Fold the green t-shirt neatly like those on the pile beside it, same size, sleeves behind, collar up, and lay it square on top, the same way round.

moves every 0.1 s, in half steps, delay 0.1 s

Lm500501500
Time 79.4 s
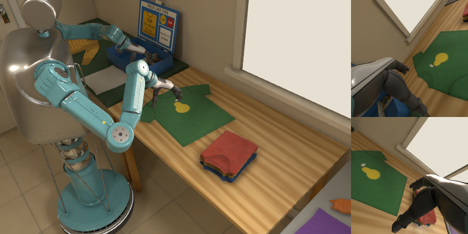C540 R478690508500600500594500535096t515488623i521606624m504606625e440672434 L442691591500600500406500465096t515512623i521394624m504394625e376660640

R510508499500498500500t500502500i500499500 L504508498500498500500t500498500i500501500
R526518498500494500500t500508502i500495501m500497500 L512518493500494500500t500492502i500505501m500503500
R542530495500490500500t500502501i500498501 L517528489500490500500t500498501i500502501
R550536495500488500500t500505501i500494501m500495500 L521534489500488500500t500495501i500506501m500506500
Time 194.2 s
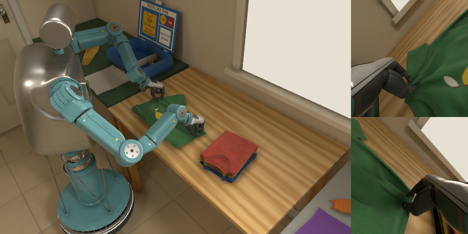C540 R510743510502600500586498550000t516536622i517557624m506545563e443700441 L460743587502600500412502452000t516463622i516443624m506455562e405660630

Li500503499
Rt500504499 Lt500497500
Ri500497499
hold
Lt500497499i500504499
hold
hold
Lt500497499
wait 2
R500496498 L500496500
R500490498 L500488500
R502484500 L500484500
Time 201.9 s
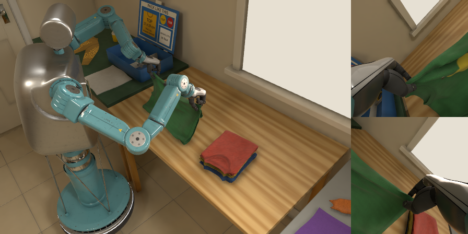C540 R513703512503600502581497559000t516539623i517557624m506545563e453685442 L460704587503600502418504443000t516462623i516445624m507455563e401638632

R511450507502496498500 L502452500
R511450507 L502452500502498500500
R511450507502498498500t501506498i501494498 L500450502502498500500e494468494
R511452507500496498500 L500450502502496498500e491466493
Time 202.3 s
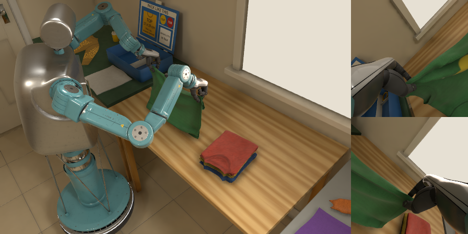C540 R515693514504600503580495560000t515539623i516557625m506545563e457680445 L460694587503600503419505441000t516462623i516445624m507455563e400633632

R511452507500496500500 L502452502
R511454509500496500500 L502454500500496500500
R513456509502496498500 L502454502500496500500
R513456509 L504454502502496498500
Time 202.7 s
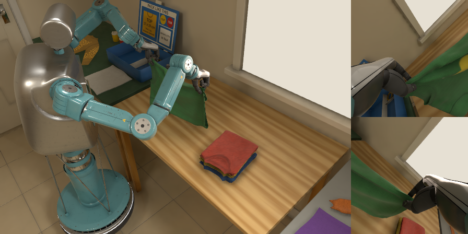C540 R517683516504600503578495563000t516539623i516556624m506545563e460675449 L460684587504600503421505439000t516462623i516445624m507455563e398627631

R513456507500498498500 L504456502
R511458509500496498500 L504458500500496500500
R511460511 L502460502500496500500
R513462509502496500500 L504460502
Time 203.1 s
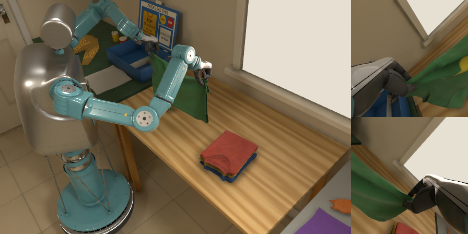C540 R520674518506600504576493565000t516539623i516556624m506545563e462669453 L461675587505600504423506437000t515462623i516445624m507455563e397623630

R513464509 L504460502502498498500
R513464507502498498500 L504464502502496498500e495476488
R511466507500498498500 L504466502
R511468509500496498500 L504466502500496500500
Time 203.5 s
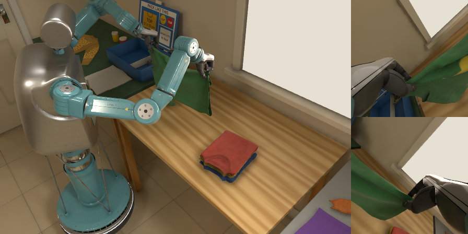C540 R523666519506600505575492566000t516539623i516556624m506545563e464664457 L462666588506600505424508435000t515462623i516445624m507455563e396619628

R511470509 L504468504500496500500
R511472509502498500500 L504470502
R511474507502498500500 L504474502502498500500
R508476505500498498500 L504476502502498498500
